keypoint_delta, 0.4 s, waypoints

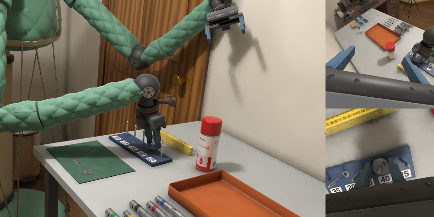R 26 526 1264, 21 97 16, 58 1 -81, 39. L 239 150 1406, 4 51 -86, -90 39 18, 110. Camera 570, 3 30 95, 99 -11 0

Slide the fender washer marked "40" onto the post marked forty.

R500516501502500496497500503 L500500500500500500500500500
